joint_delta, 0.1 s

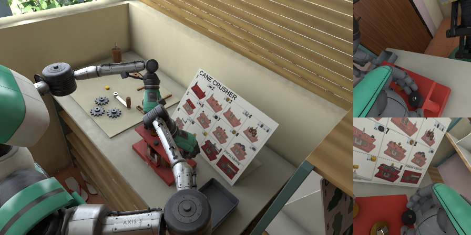R joints 120 51 -103 114 65 -97 106, 533 -221 134, 0 0 -100, 70 -71 0, 34, tips 15 22 124, 24 71 126, 7 72 125, -10 40 66, -22 39 60. L joints 103 8 -84 46 123 -96 -88, 556 -16 133, -1 1 -100, 65 76 0, 35, tips 15 -22 124, 23 -71 126, 6 -72 125, -10 -40 66, -21 -39 60. Torso joints 179. Base. Camera 47 -529 846, 59 43 -68, 66 -75 9

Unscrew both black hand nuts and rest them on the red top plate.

R500513501509492521467481t500510500i500490500m500491500r500500500l500500500 L497521503532498526539482t500490500i500509500m500509500r500500500l500500500 B500500500
